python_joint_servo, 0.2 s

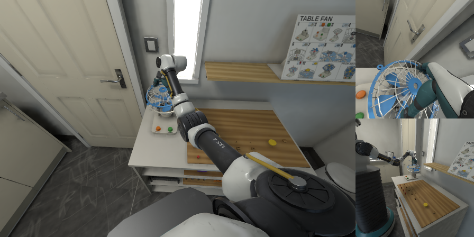R joints 58 6 61 19 -84 -23, 687 -241 246, 1 0 -100, 93 38 1, 96, tips 16 -18 119, 21 114 120, 4 114 122, -12 115 117, -28 104 103. Torso joints 384. Base. Head -26 47. Camera 73 -38 705, 60 -30 -74, -44 -90 1
arm.servo_j([1.008, 0.100, 1.067, 0.325, -1.458, -0.393])
arm.gripper.move(0.096)
arm.move_thumb(0.016, -0.018, 0.119)
arm.move_index(0.021, 0.114, 0.120)
arm.move_middle(0.004, 0.114, 0.122)
arm.move_ring(-0.012, 0.115, 0.117)
arm.move_little(-0.028, 0.104, 0.103)
torso.move(0.384)
base.move(0.000, 0.000, 0.000)
head.move(-0.455, 0.822)

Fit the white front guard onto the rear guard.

arm.servo_j([1.004, 0.135, 1.033, 0.402, -1.441, -0.383])
arm.move_thumb(0.014, -0.009, 0.122)
arm.move_index(0.021, 0.101, 0.125)
arm.move_middle(0.005, 0.106, 0.124)
arm.move_ring(-0.012, 0.114, 0.117)
